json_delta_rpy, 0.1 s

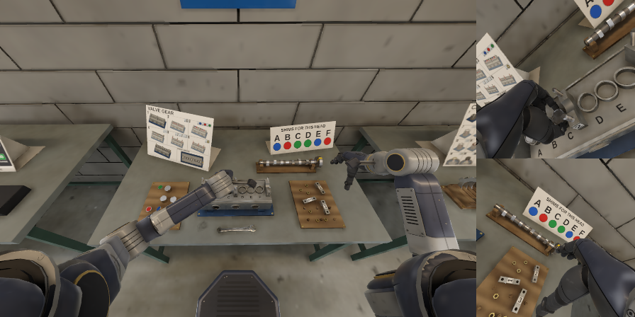R 467 -391 247, 0 0 -100, 100 0 0, 96, tips 15 -12 123, 21 106 124, 4 106 125, -13 107 122, -28 104 102. L 484 42 117, 0 1 -100, -100 -1 0, 14, tips 15 -26 124, 15 -65 125, 7 -45 63, -11 -43 56, -22 -42 51. Base. Head 0 49. Camera 111 -1 742, 66 0 -75, 0 -100 0

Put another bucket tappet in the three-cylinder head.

{"left": {"position": {"x": -0.1, "y": 0.0, "z": -0.9}, "grip": 0.00, "thumb": {"thumb_x": 0.4, "thumb_y": 5.4, "thumb_z": 1.4}, "index": {"index_x": -1.3, "index_y": -5.9, "index_z": 2.1}}}
